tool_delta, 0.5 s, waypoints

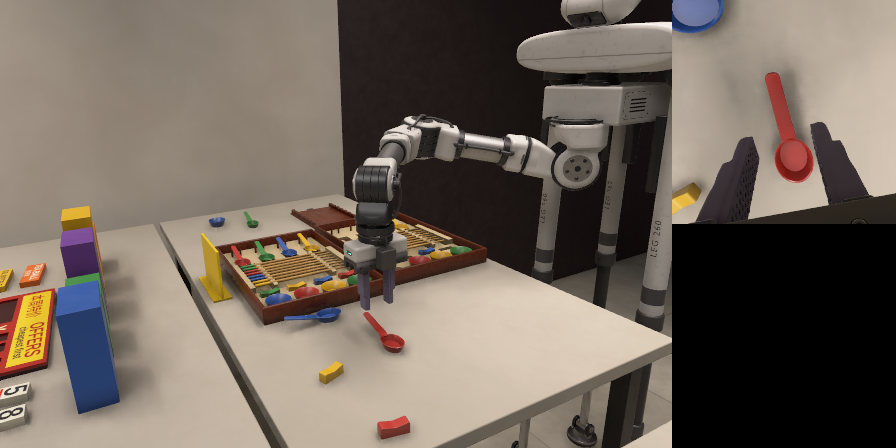R 60 416 848, 0 100 1, 88 -1 47, 41. Base. Camera 492, -1 30 95, 100 4 0

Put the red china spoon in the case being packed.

R489499540500500500490 B501500500
